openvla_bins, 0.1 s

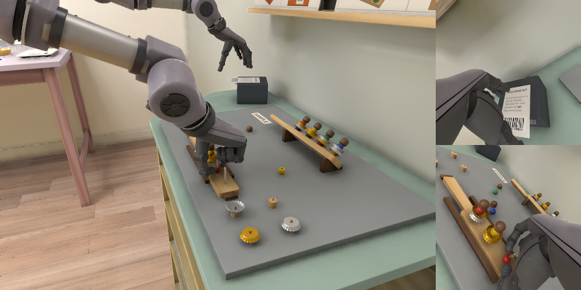R 2 54 614, 3 89 45, 72 -33 61, 10, tips 15 28 109, 22 62 110, 5 44 65, -12 41 58, -27 39 52. L 61 -280 1058, 2 90 45, -90 22 -39, 96, tips 15 12 123, 26 -105 124, 5 -106 125, -16 -106 122, -40 -102 103. Base. Camera 351, -2 -90 -45

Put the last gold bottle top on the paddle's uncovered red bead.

129 120 119 127 130 128 62 128 126 128 128 131 128 128 128 129 128 128 129 128 128 129 128 128 128 128 128 128 255 128 128 128 128 128 128 128 128 128 128 128 128 128 128 128 128 128 128
